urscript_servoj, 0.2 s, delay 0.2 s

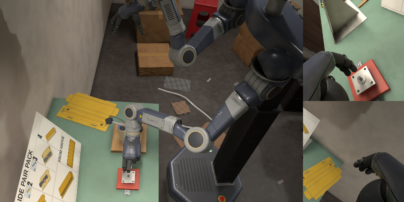R joints -34 75 27 91 -41 -115 -17, 541 -116 519, 0 0 -100, 100 0 0, 96, tips 15 -12 123, 21 106 124, 4 106 125, -13 107 122, -28 104 102. L joints 22 50 -79 57 19 -96 123, 542 244 95, 0 1 -100, -9 -100 -1, 68, tips 15 -5 124, 24 -88 125, 7 -88 125, -10 -41 62, -21 -40 56. Torso joints 738. Base. Camera 546 842 1173, -9 -66 -75, -100 6 7
servoj([-0.5935, 1.3060, 0.4738, 1.5932, -0.7160, -2.0156, -0.2933]) # right
rq_move(0) # right
set_thumb([0.015, -0.012, 0.123]) # right
set_index([0.021, 0.106, 0.124]) # right
set_middle([0.004, 0.106, 0.125]) # right
set_ring([-0.013, 0.107, 0.122]) # right
set_little([-0.028, 0.104, 0.102]) # right
servoj([0.3854, 0.8675, -1.3838, 0.9872, 0.3237, -1.6786, 2.1460]) # left
rq_move(74) # left
set_thumb([0.015, -0.005, 0.124]) # left
set_index([0.024, -0.088, 0.125]) # left
set_middle([0.007, -0.088, 0.125]) # left
set_ring([-0.010, -0.041, 0.062]) # left
set_little([-0.021, -0.040, 0.056]) # left
set_torso([0.738])
set_base([0.000, 0.000, 0.0000])

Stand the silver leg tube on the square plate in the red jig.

servoj([-0.5943, 1.3028, 0.4746, 1.5959, -0.7154, -2.0146, -0.2933]) # right
servoj([0.1777, 0.9475, -1.3145, 0.9834, 0.3794, -1.7934, 2.1659]) # left
set_thumb([0.015, -0.006, 0.124]) # left
set_middle([0.007, -0.089, 0.125]) # left
set_ring([-0.010, -0.041, 0.065]) # left
set_little([-0.021, -0.040, 0.058]) # left
set_torso([0.740])
set_base([0.000, 0.000, 0.0001])
